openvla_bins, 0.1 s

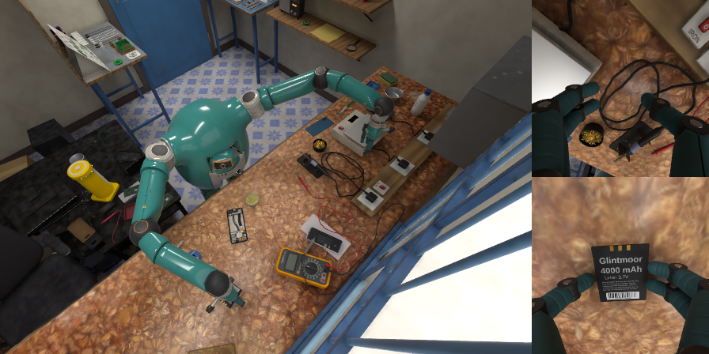R -136 444 961, 4 53 85, -83 -45 32, 60, tips 0 -39 138, 12 39 139, -12 38 139. L 449 -139 1150, 4 53 85, -18 84 -51, 50, tips 0 34 146, 12 -33 147, -12 -33 147. Base. Camera 1054, -4 -53 -85

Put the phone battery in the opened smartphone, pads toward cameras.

128 128 128 128 128 128 127 128 128 128 128 128 128 128 128 128 119 115 137 127 121 118 101 128 128 128 128 128 128 128 128 128 128 128 128
